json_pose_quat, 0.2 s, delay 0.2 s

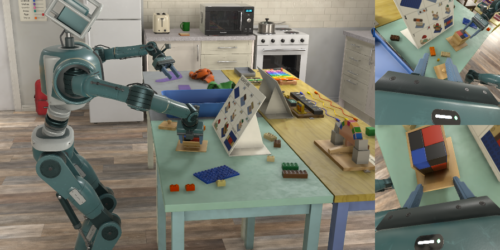R 522 -160 60, 18 57 -80, 95 -31 -1, 75. L 530 288 250, 42 -71 -56, -86 -51 0, 42. Base. Camera 82 -2049 797, 21 92 -32, 98 -22 1
{"right": {"position": [0.522, -0.160, 0.060], "rotation": [0.188, -0.770, -0.555, -0.252], "gripper": 0.075}, "left": {"position": [0.530, 0.288, 0.250], "rotation": [0.232, 0.768, -0.439, 0.405], "gripper": 0.042}, "base": [0.000, 0.000, 0.000]}

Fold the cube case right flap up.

{"right": {"position": [0.525, -0.151, 0.070], "rotation": [0.161, -0.782, -0.564, -0.210], "gripper": 0.073}, "left": {"position": [0.529, 0.288, 0.250]}}
